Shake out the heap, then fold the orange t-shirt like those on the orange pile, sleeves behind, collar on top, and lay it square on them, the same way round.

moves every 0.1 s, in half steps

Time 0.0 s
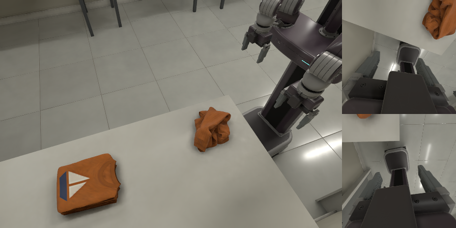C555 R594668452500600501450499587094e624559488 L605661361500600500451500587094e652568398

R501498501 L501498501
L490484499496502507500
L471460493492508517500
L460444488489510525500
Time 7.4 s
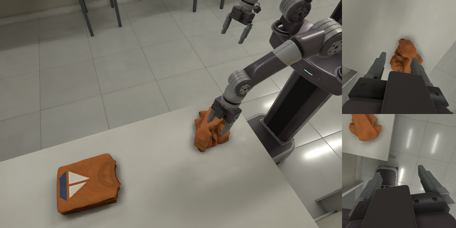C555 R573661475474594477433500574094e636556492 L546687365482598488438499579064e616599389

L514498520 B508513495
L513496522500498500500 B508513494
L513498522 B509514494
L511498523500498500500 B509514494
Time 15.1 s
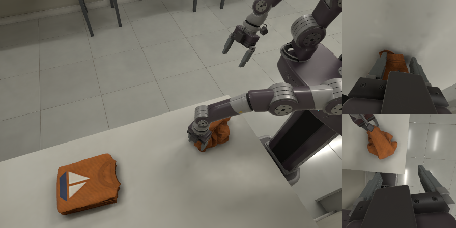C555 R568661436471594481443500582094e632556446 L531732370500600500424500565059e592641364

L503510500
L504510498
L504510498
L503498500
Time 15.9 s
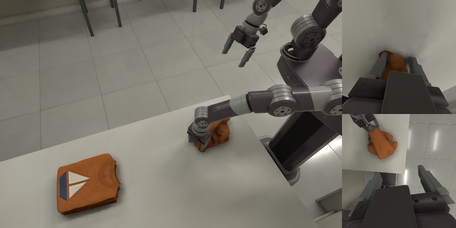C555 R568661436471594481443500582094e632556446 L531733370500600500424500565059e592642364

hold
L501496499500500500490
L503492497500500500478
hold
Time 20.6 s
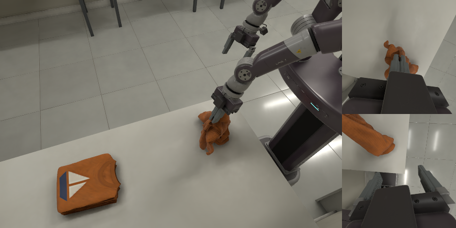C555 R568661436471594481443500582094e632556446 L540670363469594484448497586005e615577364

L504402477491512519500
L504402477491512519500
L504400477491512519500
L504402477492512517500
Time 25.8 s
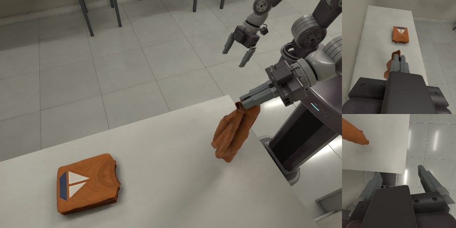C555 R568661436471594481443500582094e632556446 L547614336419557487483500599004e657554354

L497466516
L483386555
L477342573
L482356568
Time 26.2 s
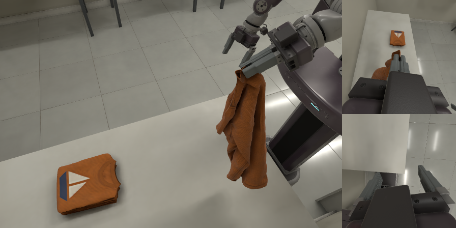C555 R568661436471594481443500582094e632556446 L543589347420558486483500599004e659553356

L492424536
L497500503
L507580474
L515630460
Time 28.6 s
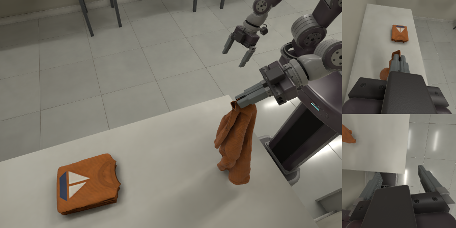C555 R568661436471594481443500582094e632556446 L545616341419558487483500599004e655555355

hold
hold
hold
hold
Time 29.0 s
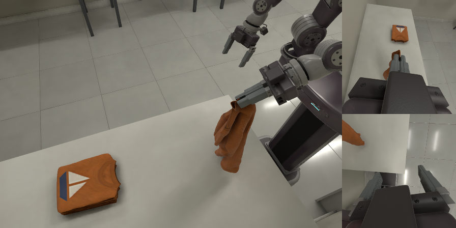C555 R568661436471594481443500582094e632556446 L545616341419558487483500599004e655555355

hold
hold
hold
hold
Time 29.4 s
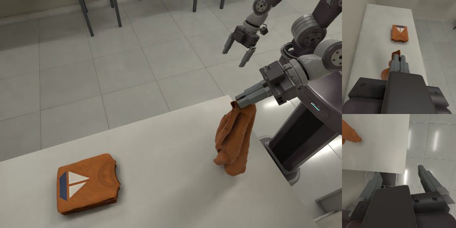C555 R568661436471594481443500582094e632556446 L545616341419558487483500599004e655555355

hold
hold
hold
hold
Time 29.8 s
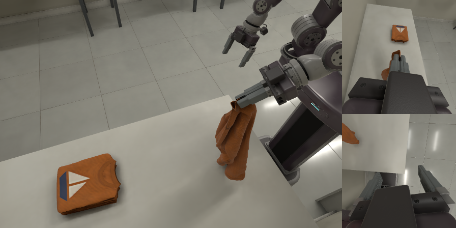C555 R568661436471594481443500582094e632556446 L545616341419558487483500599004e655555355

hold
hold
hold
hold
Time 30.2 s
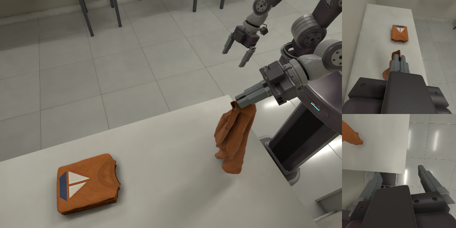C555 R568661436471594481443500582094e632556446 L545616341419558487483500599004e655555355

hold
hold
hold
hold
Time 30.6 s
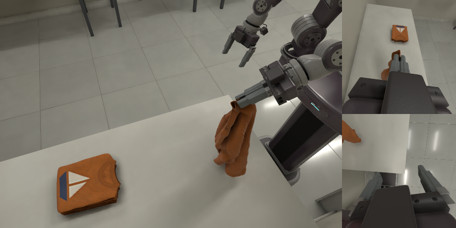C555 R568661436471594481443500582094e632556446 L545616341419558487483500599004e655555355

hold
hold
hold
hold
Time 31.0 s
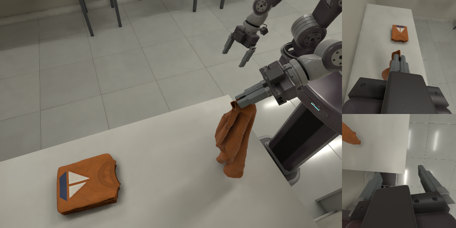C555 R568661436471594481443500582094e632556446 L545616341419558487483500599004e655555355

hold
hold
hold
hold
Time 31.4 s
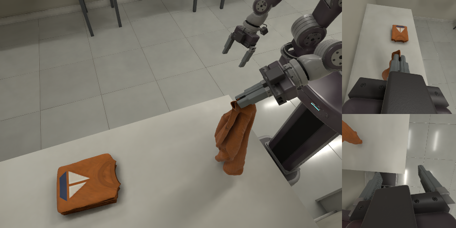C555 R568661436471594481443500582094e632556446 L545616341419558487483500599004e655555355

hold
hold
hold
hold
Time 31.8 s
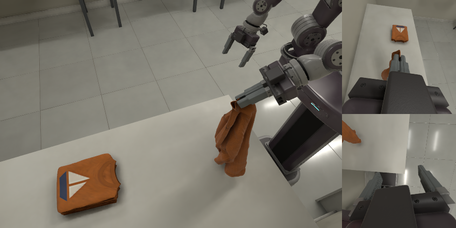C555 R568661436471594481443500582094e632556446 L545616341419558487483500599004e655555355

hold
hold
hold
hold
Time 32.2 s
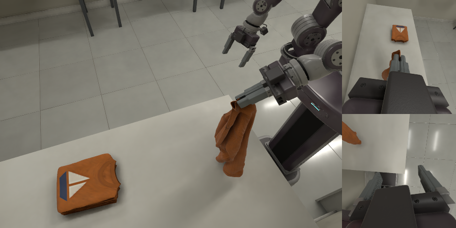C555 R568661436471594481443500582094e632556446 L545616341419558487483500599004e655555355

hold
hold
hold
hold
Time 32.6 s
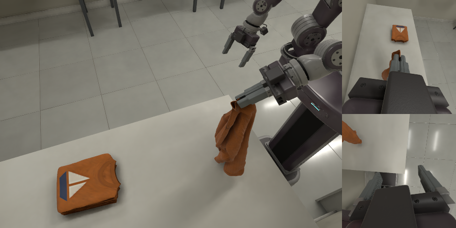C555 R568661436471594481443500582094e632556446 L545616341419558487483500599004e655555355

hold
hold
hold
hold
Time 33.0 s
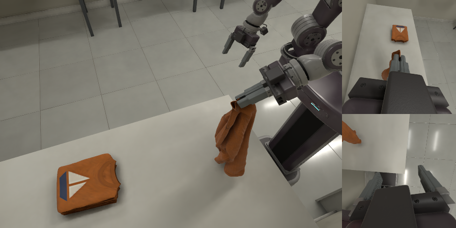C555 R568661436471594481443500582094e632556446 L545616341419558487483500599004e655555355

hold
hold
hold
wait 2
R500500503501500501500
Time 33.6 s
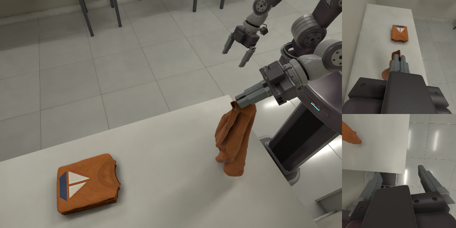C555 R568661436471594481443500582094e632556446 L545616341419558487483500599004e655555355

R495502514509498505500
R486506531518496510500
R473506543525494517500
R460502548530490527500
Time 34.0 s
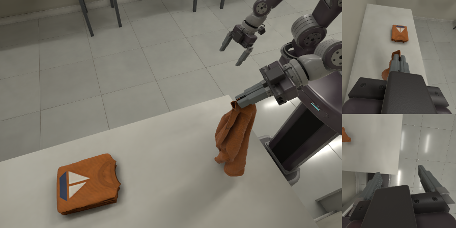C555 R565662442465593490441486580094e630556446 L545616341419558487483500599004e655555355

R446492545535484536500
R435478530534478546500e490508499
R426464501527468554500e487508499
R430452461515456559500e484508499
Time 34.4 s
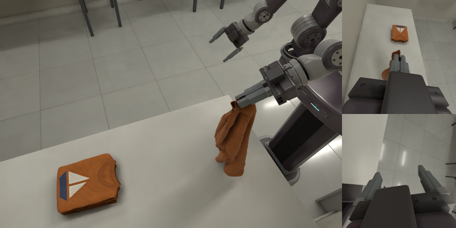C555 R551659447437578502440450562094e628557446 L545616341419558487483500599004e655555355

R445442418500446559500
R466440379483440555500
R481444354460440539500
R490456349438442515500
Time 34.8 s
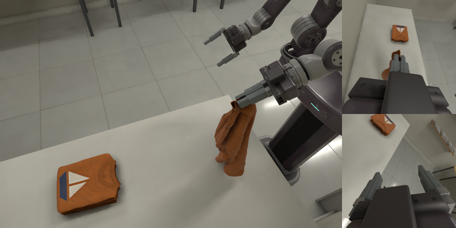C555 R541647423420547464441433545094e622559445 L545616341419558487483500599004e655555355

R504472358429444493500
R524484377432444477500
R545492398442444466500e426532501
R558496423452446460500e438534501
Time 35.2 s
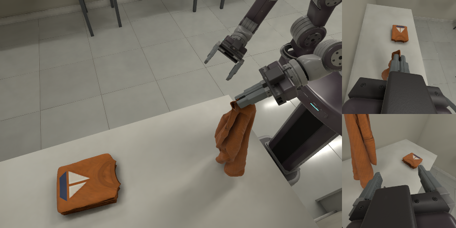C555 R545643397449528419416467542094e606565445 L545616341419558487483500599004e655555355

R561498447462454461500e449530500
R553500467474464466500e460524499
R540500479483474474500e470520500
R522500490491484486500e482512500
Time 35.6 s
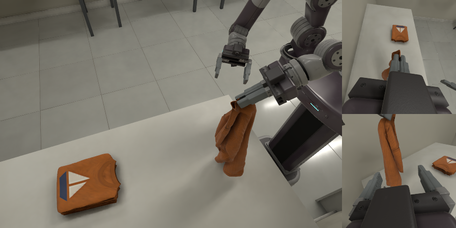C555 R555643389477519405403495523094e598570445 L545616341419558487483500599004e655555355

R511498497497492495500e492506500
R504498498499498499500e497502500
R503498500e497502500
Re499502501
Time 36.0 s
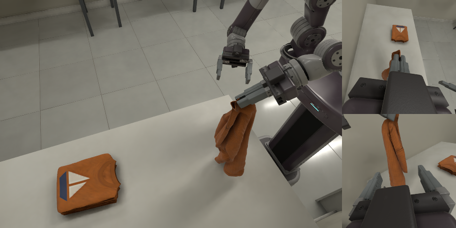C555 R557643388482517403402500518094e596571445 L545616341419558487483500599004e655555355

hold
hold
hold
hold
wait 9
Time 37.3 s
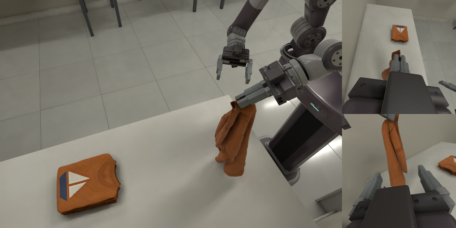C555 R557643388482517403402500518094e597571445 L545616341419558487483500599004e655555355

L503498503490512499500
L504498504480524498500
L504498504480526498500
Re503500500 L504496501480522498500e507510498
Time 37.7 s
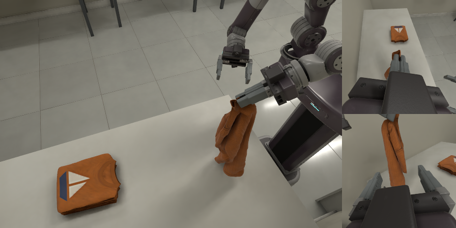C555 R557643388482517403402500518094e596570445 L545616341418557490495511599004e655552354

L504496498481524497500
Re508504500 L506498503481528497500e518540498
L504492501481532497500e507510501
L506496503481534494500e503508494
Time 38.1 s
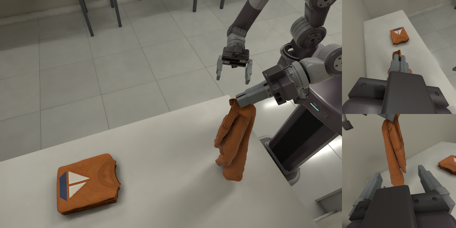C555 R557644388482517403402500518094e597571445 L545615342416553492508527596004e656554354

L511498502475540489500e498494493
L518510500468542485500e500498492
L517512499467538486500e500502494
L511504499473530494500e498502496
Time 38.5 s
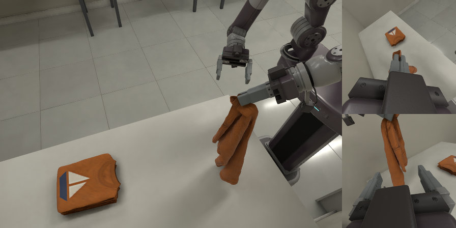C555 R557643388482517403402500518094e597571445 L546615342419558503533543584004e656553353

L507498501474528499500e497500497
L506496503474528499500e497502497
L504498501474526499500e497502497
L504498501476526500500e496502496
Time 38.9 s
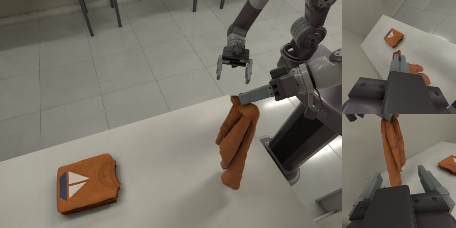C555 R557643388482517403402500518094e597571445 L547615342420560508548555568004e656553353

L506498503477528498500e496502496
L507498501476526497500e496502496
L507496501474526499500e497502497
L507496501476526500500e494502497
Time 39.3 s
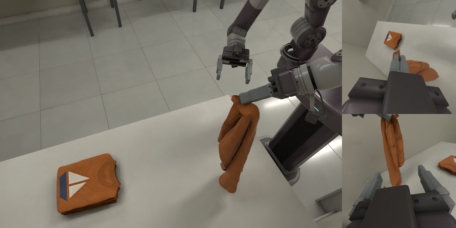C555 R557643388482517403402500518094e597571445 L548615343424563514562566543004e655554352

L507498501477526498500e494502497
L506498500476526497500e493502496
L506498500474528499500e493502496
L507498501476528500500e494502497
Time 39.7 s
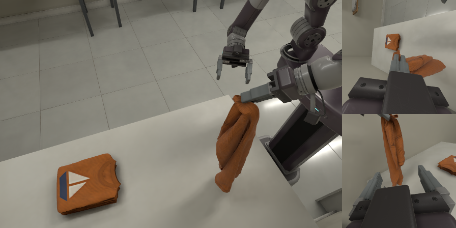C555 R557643388482517403402500518094e597571445 L549615343428567517569570517004e654554351

L507498501477526498500e494502497
L507498501476526497500
L506498500479522500500
L504498501489512501500e496500499
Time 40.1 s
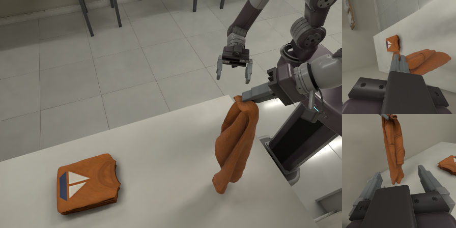C555 R557643388482517403402500518094e597571445 L549615343432570519570571491004e653554351

Le497500500
L503498500e497500500
hold
hold
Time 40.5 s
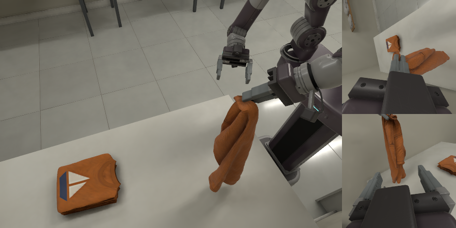C555 R557643388482517403402500518094e597571445 L549615343432571519570570490004e653554351

hold
hold
hold
hold
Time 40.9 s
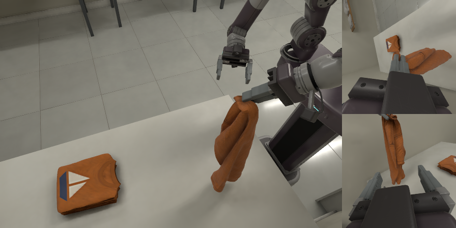C555 R557643388482517403402500518094e597571445 L549615343432571519570570490004e653554351

hold
hold
hold
hold
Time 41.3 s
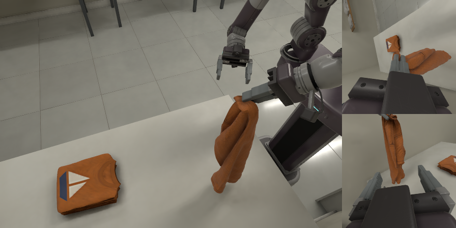C555 R557643388482517403402500518094e597571445 L549615343432571519570570490004e653554351

hold
hold
hold
hold
